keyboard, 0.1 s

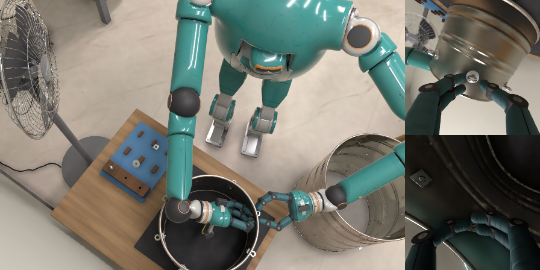R 189 1122 172, 90 43 -3, -31 68 66, 5, tips 0 -12 129, 12 6 128, -12 13 130. L 217 1111 182, -98 0 -21, 20 40 -90, 23, tips 0 21 145, 12 -20 146, -12 -19 147. Base. Camera 1253, 4 93 36, 100 -4 0

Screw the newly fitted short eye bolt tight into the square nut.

R> x5 L> f1 s1 i11 j2
